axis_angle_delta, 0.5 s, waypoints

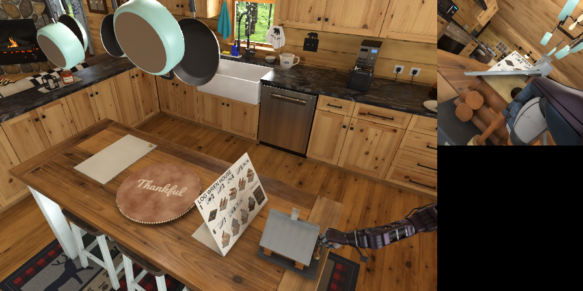R 564 -183 1022, 51 -12 -85, 83 -20 53, 0, tips 18 37 68, 14 45 106, 6 36 63, -8 34 55, -19 32 50. Base. Camera 928 557 2043, 7 -81 -58, -100 -7 -1

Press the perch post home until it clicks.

position: 0.1 -0.2 -1.4; rotation: -0.29 0.95 -0.06 0.5; thumb: 0.0 0.0 0.1; index: 0.0 -0.5 -0.1; middle: 0.0 0.0 0.0; ring: 0.0 0.0 0.0; little: 0.0 0.0 0.0
base: 0.0 0.0 0.0
